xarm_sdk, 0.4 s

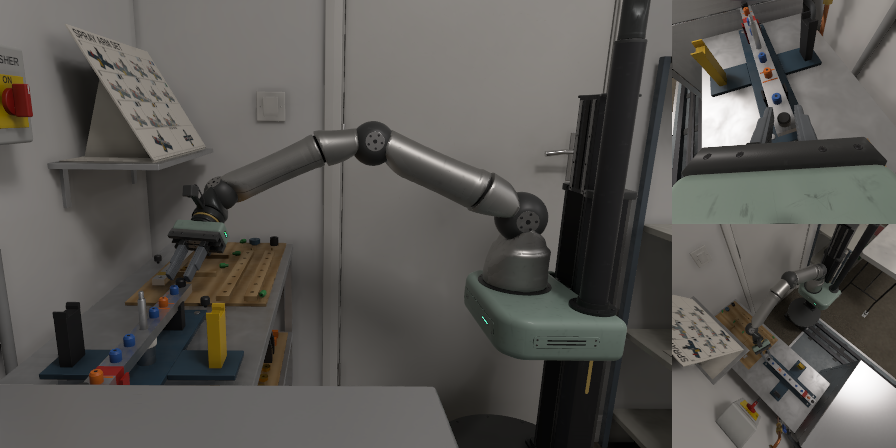R 773 179 94, 20 78 -59, 97 -25 0, 28. Base. Camera 478 1070 403, -1 -97 -23, -100 1 1
arm.set_servo_cartesian([773.3, 178.8, 93.7, -179.9, -54.0, 75.2])
arm.set_gripper_position(219)
base.move(0.0, 0.0, 0.0)

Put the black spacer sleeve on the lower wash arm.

arm.set_servo_cartesian([759.1, 119.3, 110.8, -175.7, -49.2, 63.0])
base.move(0.0, 0.1, 0.0)
